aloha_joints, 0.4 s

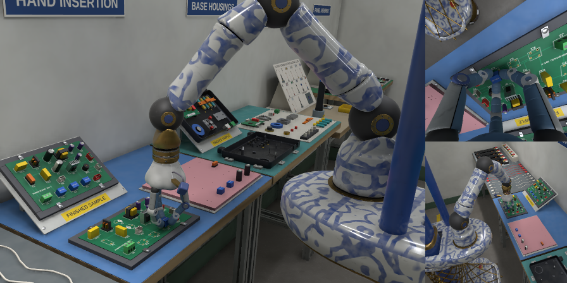R joints -38 40 9 104 -10 37 13, 389 328 22, 0 0 -100, 77 64 -1, 15, tips 0 -15 146, 12 8 146, -14 8 146. Torso joints 510. Base. Camera -248 958 510, 60 -74 -31, -77 -64 5
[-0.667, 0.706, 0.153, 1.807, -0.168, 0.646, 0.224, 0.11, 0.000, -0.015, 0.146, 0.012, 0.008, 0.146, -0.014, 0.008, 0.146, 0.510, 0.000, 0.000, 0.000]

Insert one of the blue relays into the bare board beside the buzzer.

[-0.668, 0.710, 0.153, 1.806, -0.168, 0.643, 0.225, 0.00, 0.000, -0.012, 0.145, 0.010, 0.006, 0.145, -0.010, 0.005, 0.145, 0.510, 0.000, 0.000, 0.000]
